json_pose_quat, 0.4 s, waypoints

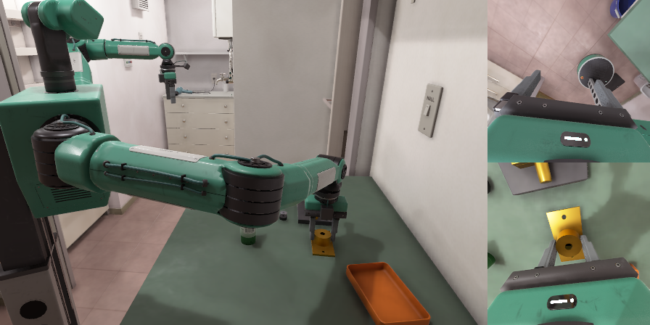R 681 -329 1031, 0 -1 -100, 86 -51 0, 48. L 418 525 1319, 0 0 -100, 0 -100 0, 110. Base. Camera 189 -931 1546, 35 86 -36, 92 -38 -1
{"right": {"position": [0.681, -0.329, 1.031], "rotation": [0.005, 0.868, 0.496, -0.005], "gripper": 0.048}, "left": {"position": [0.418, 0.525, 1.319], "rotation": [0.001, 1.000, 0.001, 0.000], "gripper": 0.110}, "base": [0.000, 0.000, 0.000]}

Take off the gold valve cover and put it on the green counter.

{"right": {"position": [0.682, -0.329, 1.030], "gripper": 0.063}}
